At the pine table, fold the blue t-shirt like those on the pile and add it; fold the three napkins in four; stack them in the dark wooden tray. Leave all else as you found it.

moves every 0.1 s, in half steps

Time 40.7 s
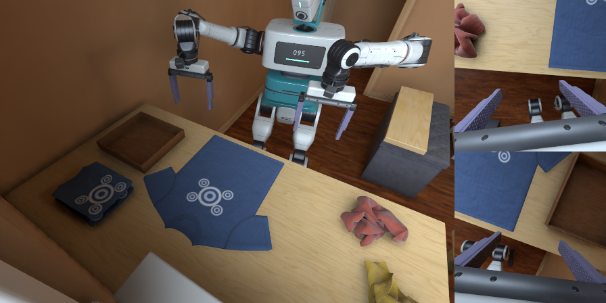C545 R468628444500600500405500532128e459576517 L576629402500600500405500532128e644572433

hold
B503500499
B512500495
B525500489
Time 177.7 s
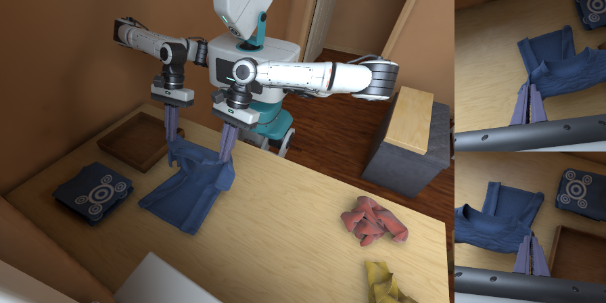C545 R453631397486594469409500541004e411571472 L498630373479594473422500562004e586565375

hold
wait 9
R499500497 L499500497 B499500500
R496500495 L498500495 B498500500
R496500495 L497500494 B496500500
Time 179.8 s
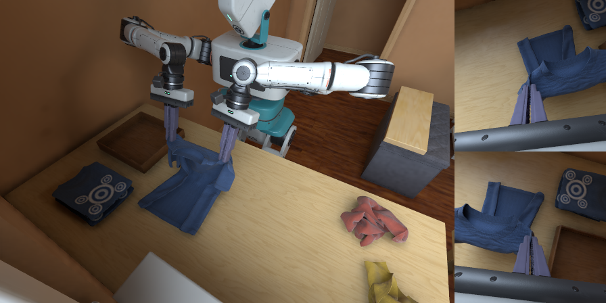C545 R453631396486594469409500541004e416572476 L498631373479594473422500562004e586567380

R487500482 L488498480 B488500500
R486500479 L487500477 B487500500
R485500476 L485500476e488498501 B486500500
R484498475 L485498476e488496501 B486500500
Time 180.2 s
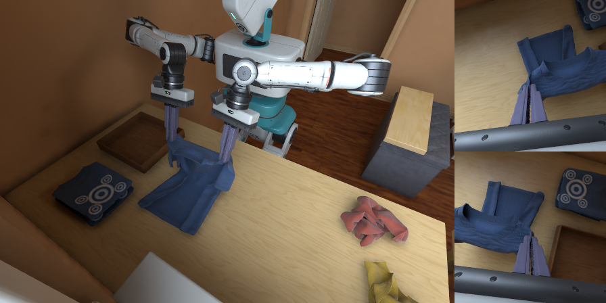C545 R453631396487594469409500541004e420573479 L498631373479594473422500562004e587567385

R484500475 L484498475 B485500500
R482500474 L484502475 B485500500
R482500474 L484500475 B484500500
R483500473 L483498473 B484500500
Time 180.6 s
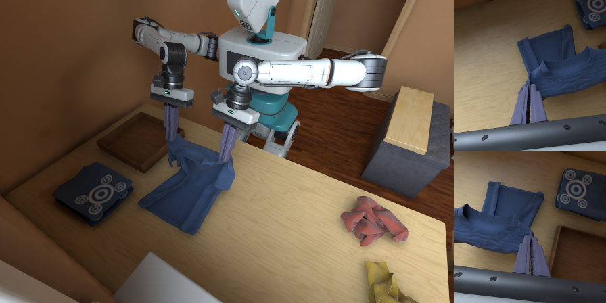C545 R453631396486594469409500541004e425574482 L498631373479594473422500562004e587568390

R483500473 L483500473 B484500500
R481498472 L483500473 B484500500
R480500474 L481500472 B483500500
R482500474 L483498473 B483500500
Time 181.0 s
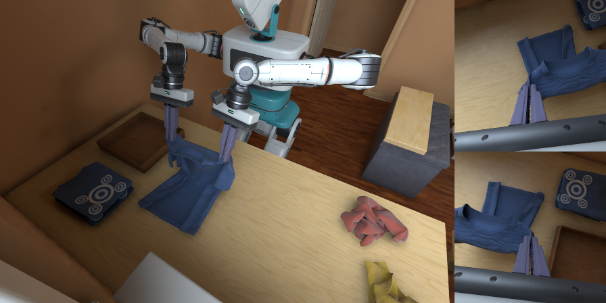C545 R453631396487594469409500541004e431575485 L498631373479594473422500562004e587569395

R483500473 L483500473 B483500500
R483500473 L483500473 B484500500
R482500474 L483500473 B484500500
R482500474 L483500473 B484500500
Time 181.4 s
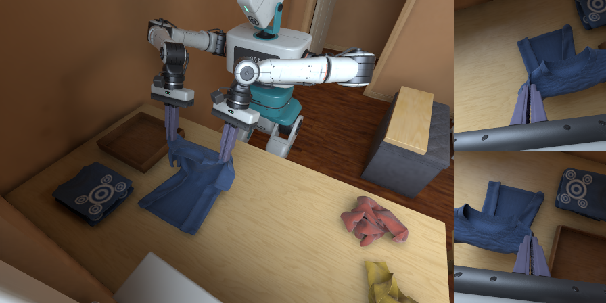C545 R453631397487594469409500541004e437577488 L498631373479594473422500562004e587571401

R482500474 L485500474 B484500500
R484498475 L484498475 B485500500
R484498475 L484500475 B486500500
R484500475 L485500476500500500500 B486500500
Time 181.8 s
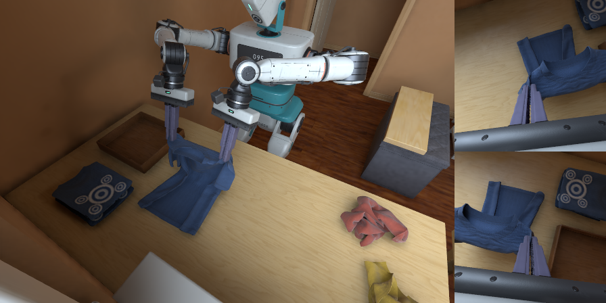C545 R453630397487594469409500541004e444578489 L498630373479594473422500562004e586572407

R484500478 L485500476 B486500500
R486500479 L486500479 B487500500
R488500480 L487500482 B488500500
R487500482 L490500481 B489500500
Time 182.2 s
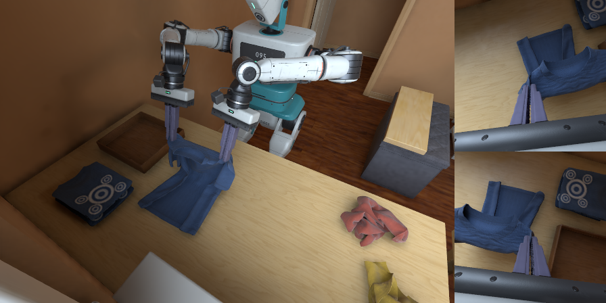C545 R453631397487594469409500541004e450579491 L498631374479594473422500562004e584574412

R488498484 L491500484 B490500500
R490500485 L491500484 B491500499
R491502486 L490500485 B492500499
R490500488 L492500489 B493500500
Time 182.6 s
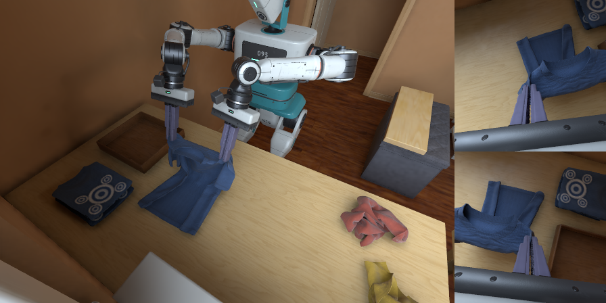C545 R453631397486594469409500541004e455580492 L498630374479594473422500562004e583575416

R494500490 L494500490 B494500501
R496500491 L496500491 B495500500
R495500493 L497500494 B496500500
R496500495 L497500494 B497500500
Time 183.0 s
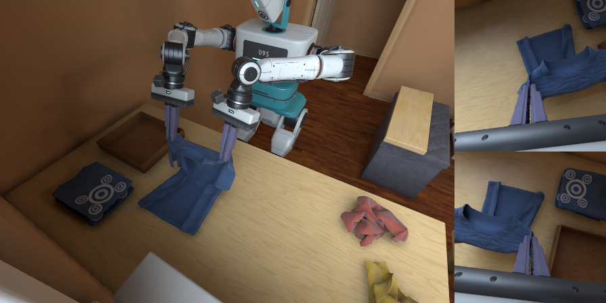C545 R453631397486594469409500541004e458581492 L498631374479594473422500562004e582576418

B498500500
hold
hold
hold
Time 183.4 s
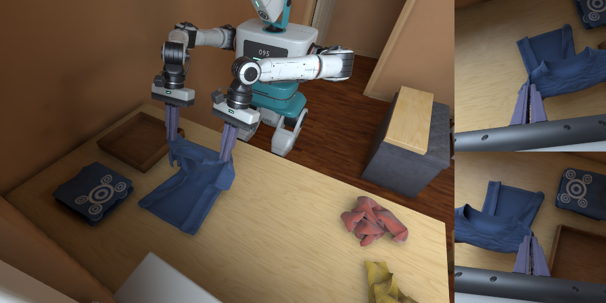C545 R453631397486594469409500541004e459581492 L498631374479594473422500562004e582576418

R500500500 L500500500
hold
hold
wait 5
R502500505496496503500 L504500505496502503500
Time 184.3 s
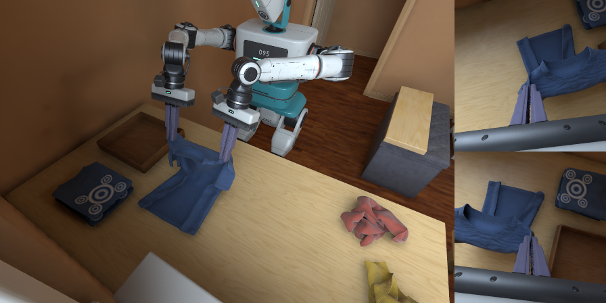C545 R454631397486594469409500541004e459581492 L498631374478594473422500562004e582576418

R507500513492492502500 L508500511494506506500
R512500520484488505500 L515500519489510512500
R515504526478484507500 L518502526485514515500
R517506532478482507500 L521506529483516516500
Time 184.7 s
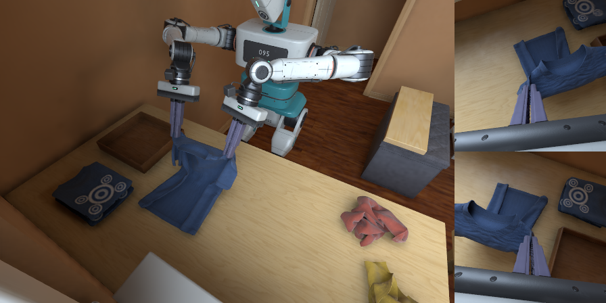C545 R456631402486588455405501531004e447580502 L501631379467588466428499569004e595575416

R517508532478482507500 L519508528484516517500
R518508530478482507500 L519508528484516517500
R518510530478482507500 L519510528484516517500
R517514532477482506500 L520514531486514518500
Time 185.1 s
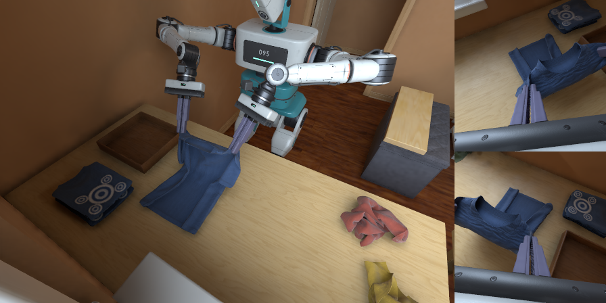C545 R460633408488579440402500520004e436583516 L505633384453579461436500576004e611577415

R521518534478484504500 L521518534487512520500
R521522534478486502500 L521522534488512518500
R519524533478488502500 L522526532488512518500
R517530532478488502500 L519528528488512518500
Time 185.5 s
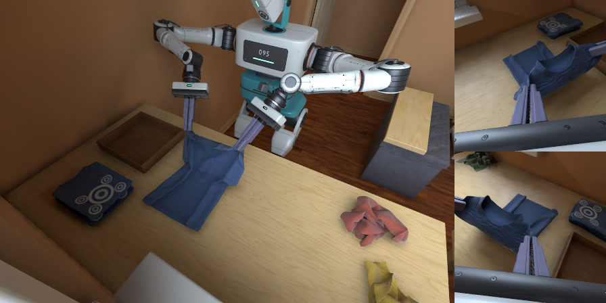C545 R465638416495565424400501508004e429589529 L509638393437565458444499583004e625584416

R518530530478488502500 L519530528488512518500
R516530529477488501500 L519530528488512518500
R516530529477488501500 L517530527488512518500
R517532527478490502500 L517530527488510518500
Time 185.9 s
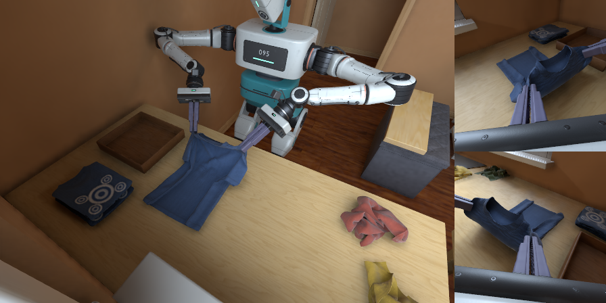C545 R469645423501551414400501499004e425600541 L513645400424551459452499588004e637595418

R516530525481494501500 L516530525489506517500
R511522517487498500500e500528521 L509522521493502512500e522550510
R503512511491500500500e500518513 L501512514496502507500e515554510
R503508506495500502500e501520512 L503508506497500505500e515554510
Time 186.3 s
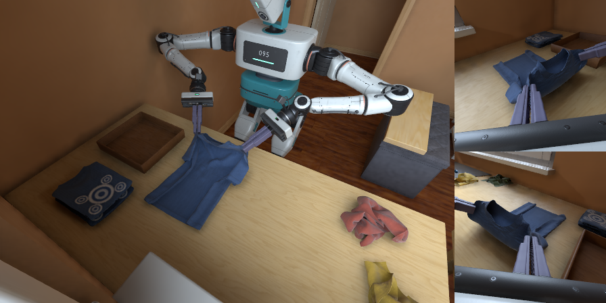C545 R471649426503543410400500497004e425608547 L515649404419543459454499589004e642607420

R509508505495498502500e502530510 L504508505495500504500e515558515
R514508503494496499500e507554513 L499510511495502504500e511570517
R512508504494498499500e512576520 L498510512498502504500e512580524
R500510509496502500500e517582527 L507510504498500504500e515582535
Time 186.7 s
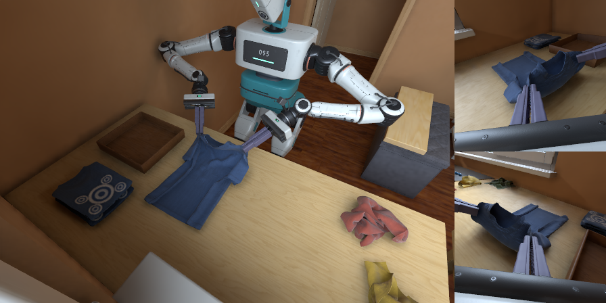C545 R473651428504539408400501496004e426619550 L515651406418540459455500589004e645622424

R502510508495500502500e525588529 L509512505497500505500e513588543
R511512506493498501500e537600529 L501512512496500507500e506600553
R502514508491502500500e549606535 L509514505496498507500e504602568
R499514511491502500500e555598536 L512516502496498507500e507588572
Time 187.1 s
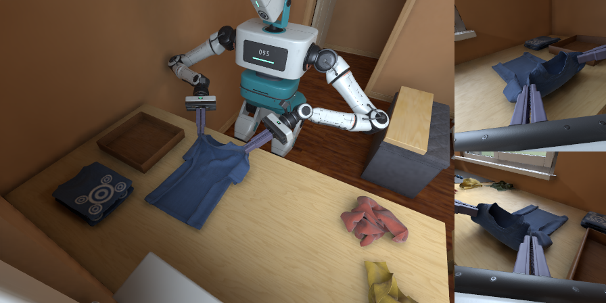C545 R473654430504535406400500496004e434640557 L517654407416535458455500589004e647643436

R502512510491500500500e557586533 L511516506496498507500e503572567
R503516511491500500500e570584535 L509516509496498507500e498570576
R508524515487502500500e596592545 L510524515494498511500e497578603
R509530521484502500500e610586554 L513532518492498514500e500572620
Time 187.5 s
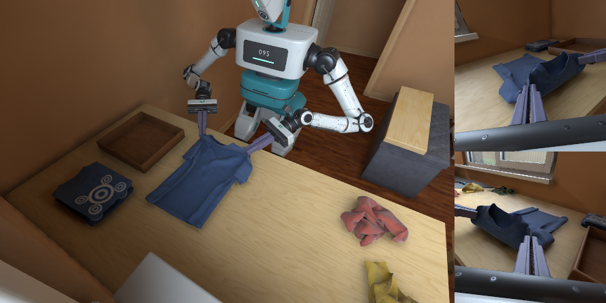C545 R475658432504526404400501496004e449659565 L519659410414527456454500589004e647659454

R508530523486502501500e594560553 L516530517492498514500e504548607
R508526520488502501500e569534541 L514524516494500511500e507526581
R508518515491502500500e546518529 L509518514496500507500
R506512510494500499500e528510520 L506512510497498505500
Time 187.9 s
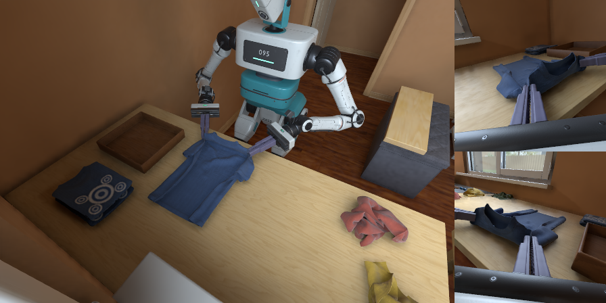C545 R476663437503518402400500497004e466668575 L521663413413518454454500589004e648666472

Re513504509 L504506505
R502502501500500500500
L500502500
hold
